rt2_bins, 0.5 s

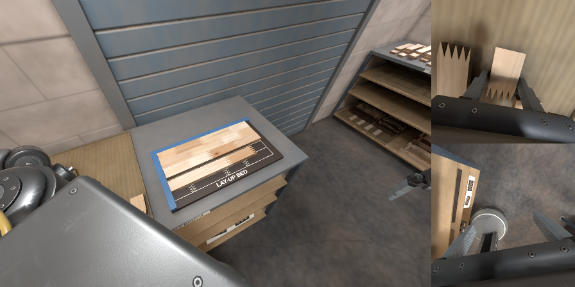R 505 -330 231, 0 0 -100, 0 -100 0, 110. L 128 562 21, 7 12 -99, 85 -53 0, 58. Base. Head 29 49. Camera 119 38 647, 58 32 -75, 48 -88 0

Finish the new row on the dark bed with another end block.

0 128 128 128 128 128 128 0 128 128 129 128 128 128 179 128 128 128 128 128
